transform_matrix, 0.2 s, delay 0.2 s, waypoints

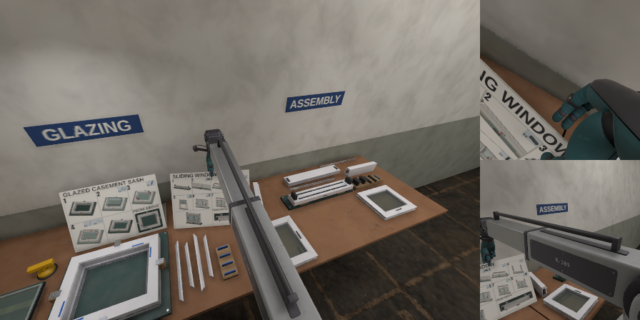R 841 22 256, -39 11 -92, 91 -10 -40, 40, tips 15 20 122, 23 75 123, 6 75 123, -9 31 78, -18 32 70. Base. Head -19 35. Camera 38 142 892, 77 -27 -57, -33 -94 0
matrix: 0.137 0.912 -0.387 0.841 0.989 -0.103 0.107 0.022 0.057 -0.398 -0.916 0.256; gripper: 0.040; thumb: 0.015 0.020 0.122; index: 0.023 0.075 0.123; middle: 0.006 0.075 0.123; ring: -0.009 0.031 0.078; little: -0.018 0.032 0.070
base: 0.000 0.000 0.000
head: -0.340 0.606

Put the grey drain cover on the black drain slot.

matrix: 0.137 0.914 -0.382 0.845 0.989 -0.106 0.101 0.021 0.052 -0.391 -0.919 0.268; index: 0.023 0.074 0.123; little: -0.018 0.032 0.071
base: 0.000 0.001 0.000
